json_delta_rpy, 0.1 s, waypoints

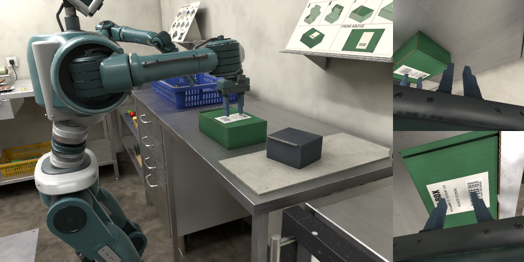R 527 -25 102, 2 1 -100, -100 -4 -2, 47. L 469 220 181, 52 -20 -83, 67 70 25, 18. Base. Camera 3 -959 402, 35 88 -33, 92 -39 -4

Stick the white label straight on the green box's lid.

{"right": {"position": {"x": -0.8, "y": -0.6, "z": -17.3}, "rotation": {"roll": -0.1, "pitch": -0.4, "yaw": -0.2}}, "left": {"position": {"x": 0.3, "y": -0.4, "z": -0.4}, "rotation": {"roll": 0.0, "pitch": -0.2, "yaw": 0.8}}, "base": {"forward": 0.3, "left": 0.2, "turn_left": 0.0}}
